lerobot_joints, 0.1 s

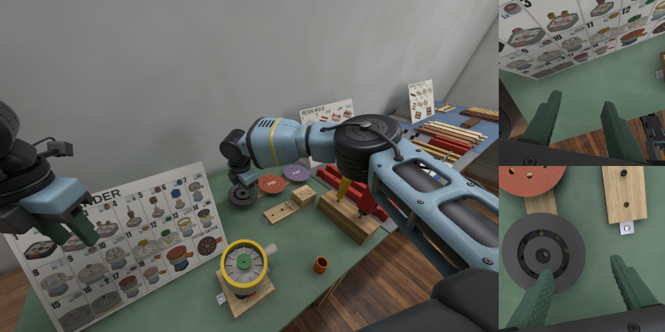R joints 118 13 -115 64 97 -78 -60, 613 -143 111, 6 -17 -98, -95 -32 0, 62. L joints 134 50 -98 115 -72 93 46, 422 222 279, -1 0 -100, -32 -95 0, 44. Torso joints 455. Base. Head -16 36. Camera 168 -24 565, 77 -22 -59, -28 -96 0
{"right_j1.pos": 117.6, "right_j2.pos": 13.3, "right_j3.pos": -114.7, "right_j4.pos": 63.9, "right_j5.pos": 97.5, "right_j6.pos": -77.8, "right_j7.pos": -59.9, "right_grip.pos": 56, "left_j1.pos": 134.2, "left_j2.pos": 49.7, "left_j3.pos": -98.0, "left_j4.pos": 115.2, "left_j5.pos": -71.7, "left_j6.pos": 93.1, "left_j7.pos": 46.0, "left_grip.pos": 40, "t1.pos": 454.6, "forward.pos": 0.0, "left.pos": 0.0, "turn_left.pos": 0.0, "pan.pos": -16.0, "tilt.pos": 36.5}

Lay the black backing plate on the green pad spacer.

{"right_j1.pos": 113.7, "right_j2.pos": 9.4, "right_j3.pos": -114.5, "right_j4.pos": 53.6, "right_j5.pos": 97.1, "right_j6.pos": -77.7, "right_j7.pos": -62.2, "right_grip.pos": 56, "left_j1.pos": 134.2, "left_j2.pos": 49.7, "left_j3.pos": -98.0, "left_j4.pos": 115.2, "left_j5.pos": -71.7, "left_j6.pos": 93.1, "left_j7.pos": 46.0, "left_grip.pos": 40, "t1.pos": 454.6, "forward.pos": 0.0, "left.pos": 0.0, "turn_left.pos": 0.0, "pan.pos": -16.0, "tilt.pos": 36.5}
